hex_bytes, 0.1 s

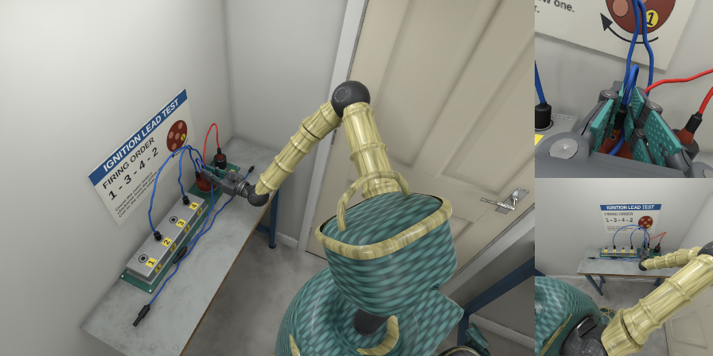R -211 978 852, -87 1 49, 49 1 87, 14. Base. Camera 1129, 2 76 65, 100 -3 0

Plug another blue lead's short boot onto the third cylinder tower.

7DF8047FE800800800FFF800800800
